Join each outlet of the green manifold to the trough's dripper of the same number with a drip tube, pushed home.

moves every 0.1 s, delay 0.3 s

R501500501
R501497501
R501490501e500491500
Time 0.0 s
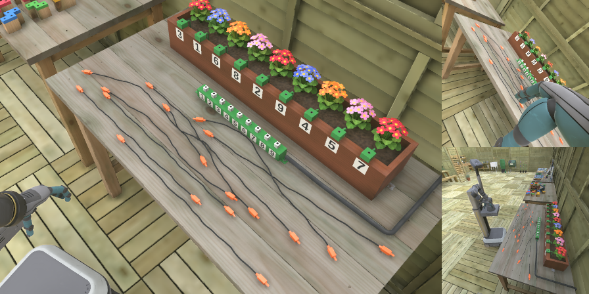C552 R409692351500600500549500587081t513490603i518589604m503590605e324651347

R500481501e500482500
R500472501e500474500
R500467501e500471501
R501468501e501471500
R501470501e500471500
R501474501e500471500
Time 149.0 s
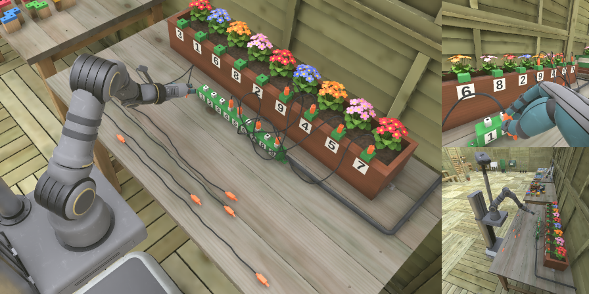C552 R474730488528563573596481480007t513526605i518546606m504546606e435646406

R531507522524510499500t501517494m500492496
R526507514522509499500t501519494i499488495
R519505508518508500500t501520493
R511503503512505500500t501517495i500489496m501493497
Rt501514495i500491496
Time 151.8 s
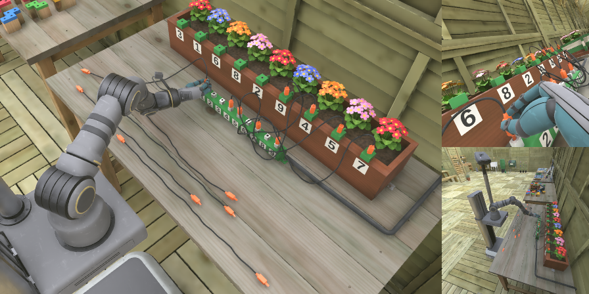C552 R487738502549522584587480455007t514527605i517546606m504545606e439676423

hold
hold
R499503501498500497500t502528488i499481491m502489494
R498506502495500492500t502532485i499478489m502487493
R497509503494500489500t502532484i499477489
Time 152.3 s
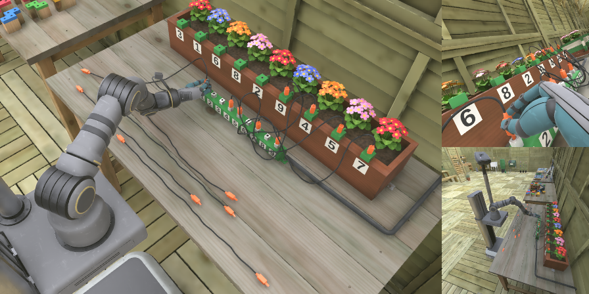C552 R487738502549522584587480455006t514527605i518546606m503545606e439676423

R497511503495500491500
R497513502496500494500m502486493
R497514502
R497513502498499498500
R497513503498499499500
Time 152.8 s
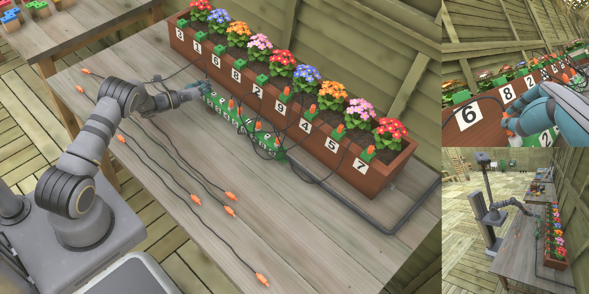C552 R487739502551521583585471455005t515529605i518547606m502545606e437680425

R497514504
R496513504t501530485i497474487
R498509503499499503500
R502502500500499506500
R504498499502499509500
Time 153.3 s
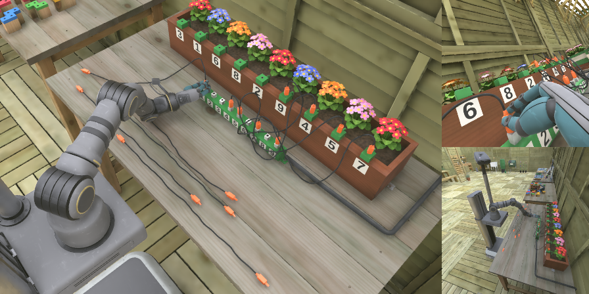C552 R486741502553519583582465456004t516531604i519549607m503547608e436684426

R504496498504499512500
R504496498504500511500
R503497499503500508500
Rt502531484m501483491
hold
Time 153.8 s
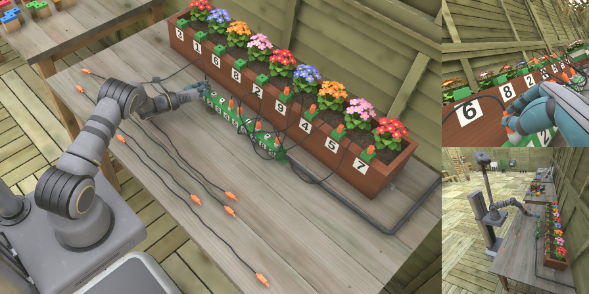C552 R486741502551521584585471455004t516531605i519548607m503547608e437680425

hold
Rt502531485i497476489
Rt500520491i498487494m499492495
Rt499499499i500506499m499508498
Rt498485500i500517500m499518498
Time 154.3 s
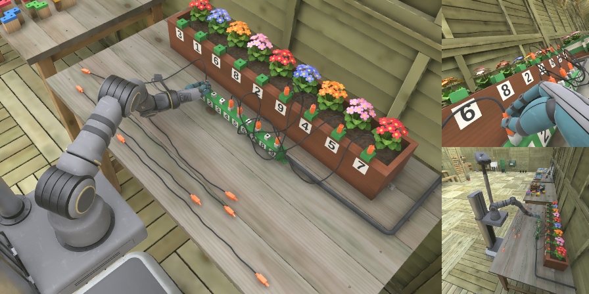C552 R487740502549522584587478455005t515529605i518546606m505547608e439678424

Rt499484500i501520499m499518498
Rt500485499
R500500499t500494499i500507499
Ri500501500m500501500
Rt500501500
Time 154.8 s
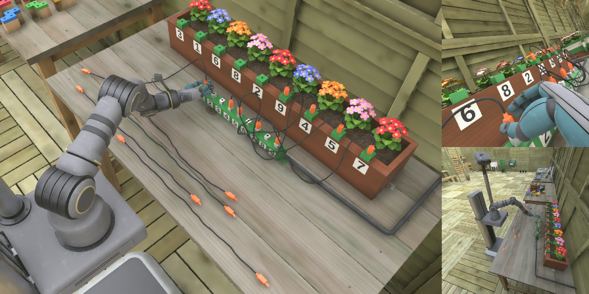C552 R487740502549522584587478455028t513519605i518559606m504560606e439678424

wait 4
R500499498
hold
R498498495
R497497493500499500500
R494496488498497500500
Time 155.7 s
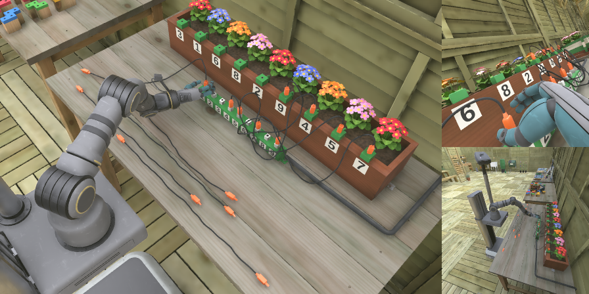C552 R487740502549522584587478455039t513514604i518565605m503565605e439678424

R491493484495493499500
R489492481490489499500
R489490479487485499500
R488490479485482498500
R487489480484481498500
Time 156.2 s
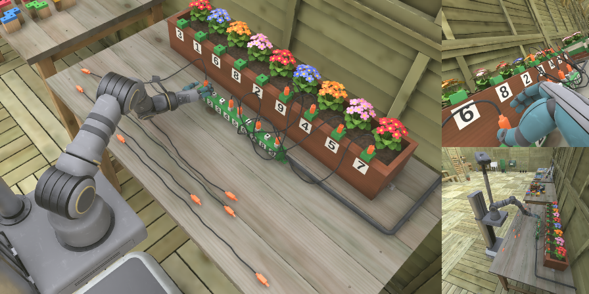C552 R485739499548523585587478457039t513514604i518565605m503565605e439674423

R487488481483481498500
R486488483483481498500
R484487485483481498500
R483488488483481498500
R481488493484481499500
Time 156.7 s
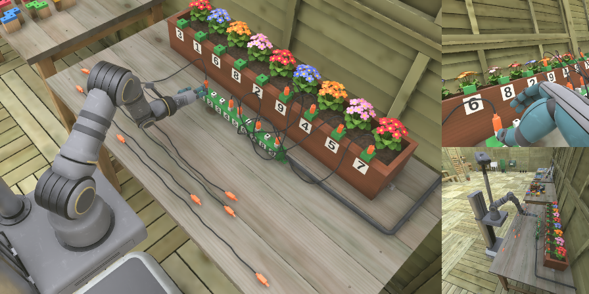C552 R479735491528540587594469485039t513514604i518565605m503565605e438659416

R480489497484480499500
R479490500484480499500
R478491503483480498500
R478491505483480498500
R478492507483480498500
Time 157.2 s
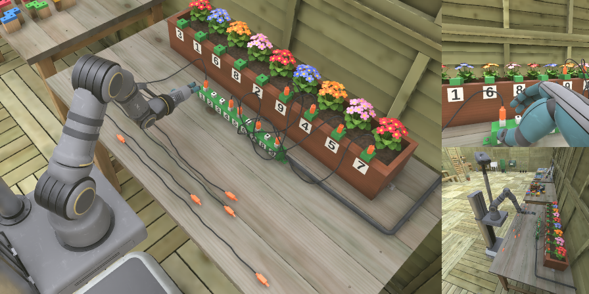C552 R471731487506559581593466517039t513514604i518565605m503565605e436647406

R478492508484481498500
R479493509484481498500
R479493510484481498500
R478494510483480498500
R478494511483480498500
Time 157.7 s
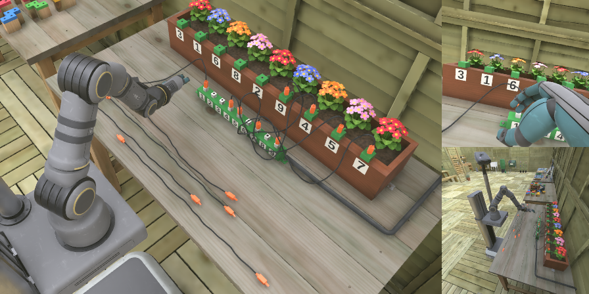C552 R462729488490574566584471546039t513514604i518565605m503565605e433640399

R478495511483480498500
R479495512483481498500
R480496511484481499500
R484496510485482499500
R489496507487484499500
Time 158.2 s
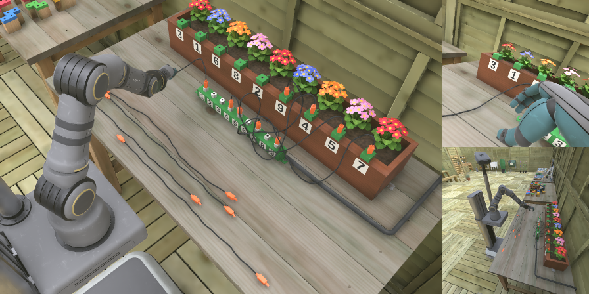C552 R453727492478587543567482572039t513514604i518565605m503565605e433638396

R494496504491489499500
hold
hold
R500500500
hold
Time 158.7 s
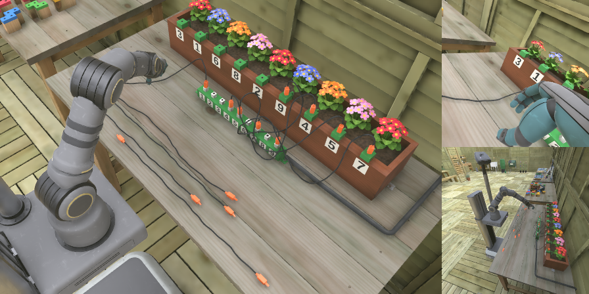C552 R445726495473595516546498589039t513514604i518565605m503565605e440641397

hold
B500501500
B500508500
B499520500
B498534500
B498546500
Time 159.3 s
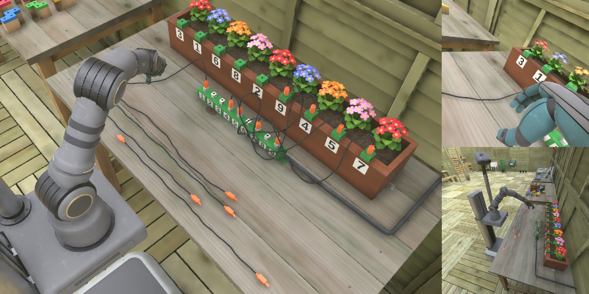C552 R445726495472595514544500590039t513514604i518565605m503565605e441642397

B497554500
B497559501
B497561501
B497560500
B497556500
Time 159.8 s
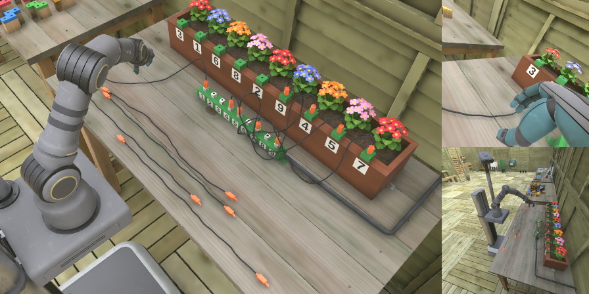C552 R432726509472595514544500590039t513514604i518565605m503565605e427642411

B498548500
B498538500
B499525500
B500512500
hold
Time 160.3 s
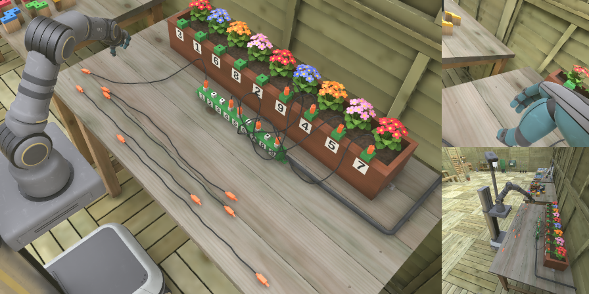C552 R409726531473595514544500590039t513514604i518565605m503565605e405642433

hold
hold
hold
hold
hold
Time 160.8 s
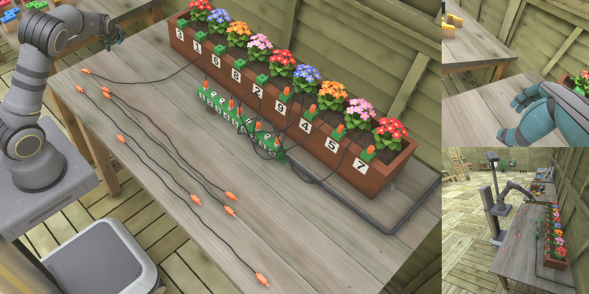C552 R405726536472595514544500590039t513514604i518565605m503565605e400642438

R494505499
R486512498
R475522497
R467530496
R461534496
